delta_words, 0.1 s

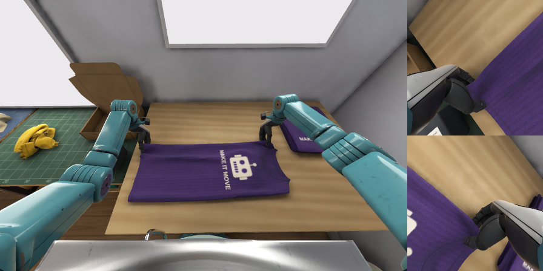R 312 564 396, 1 79 -61, 0 61 79, 34, tips 15 22 124, 21 72 125, 4 71 125. L -288 564 357, 1 77 -64, 1 -64 -76, 31, tips 15 -24 125, 21 -70 125, 4 -70 126. Base. Head 0 52. Camera 604, 0 79 62, 100 0 0

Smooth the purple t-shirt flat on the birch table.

R up 2 near 2 tipaway 0 open 9t500495500i500505500m500505500 L up 1 near 1 tipaway 0 open 12t500506500i500494500m500494500 B500500500
